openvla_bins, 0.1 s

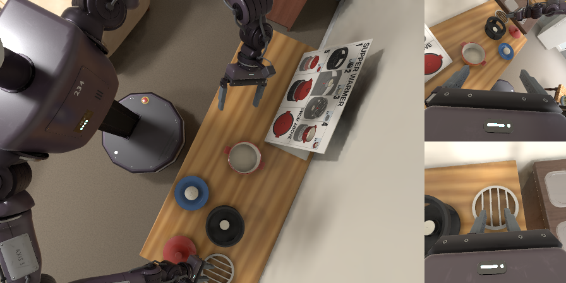R -16 495 998, 60 34 72, -41 91 -8, 38. L 81 -114 800, -15 78 61, -92 13 -38, 110. Camera 1099, 0 -9 -100

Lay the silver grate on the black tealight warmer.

133 130 131 128 128 128 88 128 128 128 128 128 128 255
